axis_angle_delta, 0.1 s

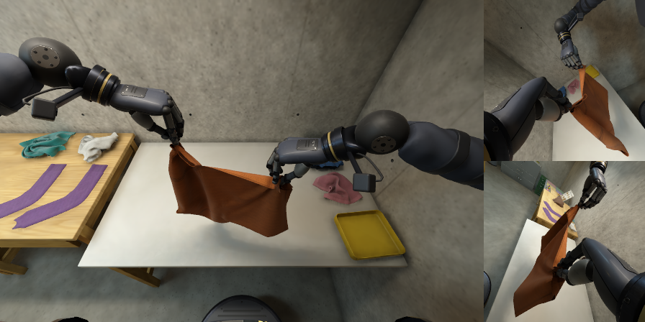R 397 -90 464, 5 20 -98, 32 93 20, 0, tips 15 37 125, 21 52 126, 6 51 125, -13 47 122, -27 49 109. L 450 156 547, 4 -24 -97, -10 97 -24, 0, tips 12 -45 123, 22 -49 125, 5 -50 127, -13 -47 121, -28 -49 109. Base. Head 0 49. Camera 128 0 836, 66 0 -75, 0 -100 0

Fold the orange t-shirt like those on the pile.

right position: -1.4 -0.1 -0.1; rotation: 0.33 0.46 0.82 3.7; thumb: 0.5 3.9 -2.1; index: -0.3 -2.3 -1.1; middle: -0.1 -1.1 -0.6; ring: 0.0 0.0 0.0; little: 0.0 0.1 0.0
left position: -2.5 0.2 0.0; rotation: -0.22 0.95 0.24 2.1; thumb: 0.9 -3.4 -2.0; index: -0.4 2.2 -1.0; middle: 0.0 1.3 -0.7; ring: 0.0 0.0 0.0; little: 0.0 0.0 0.0
base: 0.0 0.0 0.0
